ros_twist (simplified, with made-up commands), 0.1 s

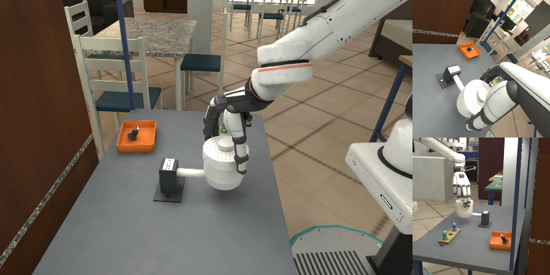R 595 13 152, -1 0 -100, 37 -93 0, 128, tips 22 -8 177, 33 141 178, 9 141 178, -14 57 93, -30 55 85. Base. Camera 700 584 563, -8 -83 -55, -100 8 3

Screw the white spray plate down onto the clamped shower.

twist: {linear: {x: 0.000, y: 0.000, z: 0.000}, angular: {x: 0.01, y: 0.01, z: 1.84}}
gripper: {position: 0.128}
thumb: {thumb_x: 0.000, thumb_y: 0.000, thumb_z: 0.000}
index: {index_x: 0.000, index_y: 0.000, index_z: 0.000}
middle: {middle_x: 0.000, middle_y: 0.000, middle_z: 0.000}
ring: {ring_x: 0.000, ring_y: 0.000, ring_z: 0.000}
little: {little_x: 0.000, little_y: 0.000, little_z: 0.000}
cmd_vel: {linear: {x: 0.000, y: 0.000}, angular: {z: 0.00}}
